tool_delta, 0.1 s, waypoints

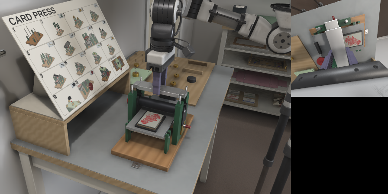R 55 371 736, 0 100 -1, -39 -1 -92, 39. Base. Camera 550, 2 48 88, 100 -4 0

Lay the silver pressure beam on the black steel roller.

R499498508500500500486 B500500500
